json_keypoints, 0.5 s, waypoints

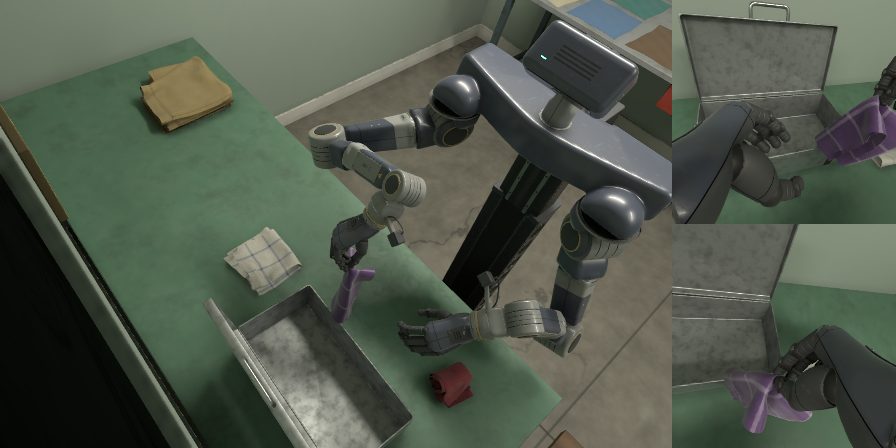R 469 -101 1096, -1 21 -98, 80 -59 -13, 0, tips 14 47 122, 21 58 126, 4 55 125, -13 52 122, -27 54 110. L 431 78 1058, 1 -70 -71, -100 3 -4, 44, tips 15 -17 124, 21 -77 126, 4 -77 125, -13 -77 122, -27 -79 109. Base. Camera 935 265 2041, -44 -40 -80, -77 63 10
{"right": {"points": [470.1, -126.0, 1213.4, 461.4, -95.0, 1097.4, 477.3, -106.7, 1094.8], "thumb": [14.5, 47.4, 121.5], "index": [21.0, 58.0, 125.7], "middle": [3.9, 55.1, 124.6], "ring": [-12.7, 51.7, 122.0], "little": [-27.2, 54.0, 109.6]}, "left": {"points": [429.9, 162.2, 1143.2, 398.9, 78.8, 1056.5, 463.3, 76.9, 1059.3], "thumb": [15.0, -17.2, 124.3], "index": [20.9, -76.6, 125.6], "middle": [4.1, -76.7, 125.2], "ring": [-12.5, -77.4, 121.6], "little": [-27.1, -78.9, 108.9]}, "base": [0.0, 0.0, 0.000]}

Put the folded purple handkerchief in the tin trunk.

{"right": {"points": [481.9, -135.7, 1215.2, 474.4, -102.0, 1099.8, 487.3, -116.8, 1096.4], "thumb": [18.3, 67.9, 110.8], "index": [19.8, 40.4, 118.5], "middle": [4.4, 50.1, 122.0], "ring": [-12.7, 51.7, 122.1], "little": [-27.0, 54.0, 109.6]}, "left": {"points": [439.2, 156.9, 1131.5, 408.4, 64.9, 1053.4, 475.4, 65.0, 1055.6], "thumb": [14.9, -15.8, 124.3], "index": [20.9, -77.6, 125.6], "middle": [4.1, -77.3, 125.2], "ring": [-12.3, -78.4, 121.6], "little": [-27.1, -80.3, 108.9]}}
